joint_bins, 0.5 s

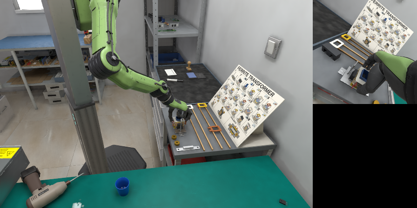R joints -38 45 98 -30 63, 278 -435 905, 3 -1 -100, 90 -44 3, 62, tips 15 8 124, 24 86 126, 6 85 125, -10 39 62. Torso joints 934. Base. Camera -253 -1058 1519, 45 71 -54, 84 -54 -1

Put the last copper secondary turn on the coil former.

126 143 147 94 155 172 128 128 128 128 128 128 128 128 128 128 128 130 128 128 128 128
